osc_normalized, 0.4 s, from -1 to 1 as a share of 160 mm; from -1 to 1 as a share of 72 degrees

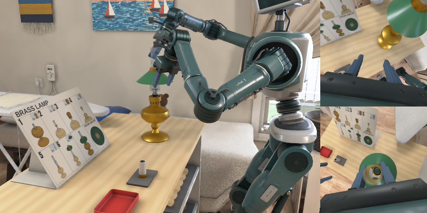R 561 9 402, 43 31 -85, 59 -81 1, 37. L 461 202 318, 40 -31 -86, -61 -79 -1, 55. Base. Camera 117 1373 566, 28 -92 -27, -96 -29 0

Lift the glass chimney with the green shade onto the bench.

[0.140, -0.284, 0.155, -0.003, 0.003, -0.015, 0.42, 0.000, 0.000, 0.000, 0.000, 0.000, 0.000, -0.01, 0.000, 0.000, 0.000]
